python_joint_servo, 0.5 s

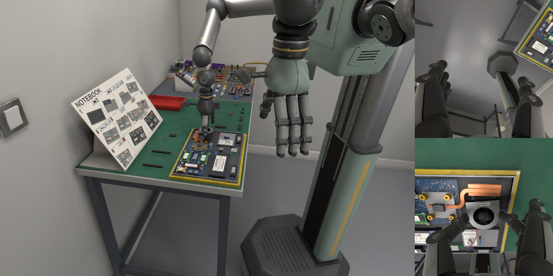R joints 84 36 -118 104 -60 -12 -99, 453 -192 55, 0 0 -100, -26 -96 1, 53, tips 0 -36 145, 23 86 142, 0 34 147, -23 77 145. L joints 150 66 -138 128 -84 22 -126, 397 361 359, 0 0 -100, 1 -100 0, 126, tips 0 76 145, 23 -74 147, 0 -74 147, -23 -74 147. Torso joints 890. Base. Camera 615 798 620, -14 -84 -52, -99 17 0
right.servo_j([1.472, 0.634, -2.064, 1.818, -1.053, -0.209, -1.723])
right.gripper.move(0.053)
right.move_thumb(0.000, -0.036, 0.145)
right.move_index(0.023, 0.086, 0.142)
right.move_middle(0.000, 0.034, 0.147)
right.move_ring(-0.023, 0.077, 0.145)
left.servo_j([2.624, 1.143, -2.417, 2.236, -1.463, 0.383, -2.194])
left.gripper.move(0.126)
left.move_thumb(0.000, 0.076, 0.145)
left.move_index(0.023, -0.074, 0.147)
left.move_middle(0.000, -0.074, 0.147)
left.move_ring(-0.023, -0.074, 0.147)
torso.move(0.890)
base.move(0.000, 0.000, 0.000)

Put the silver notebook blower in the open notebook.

right.servo_j([1.456, 0.640, -2.053, 1.808, -1.056, -0.215, -1.651])
right.gripper.move(0.038)
right.move_thumb(0.000, -0.024, 0.143)
right.move_index(0.023, 0.087, 0.141)
right.move_middle(0.000, 0.016, 0.143)
right.move_ring(-0.023, 0.077, 0.146)
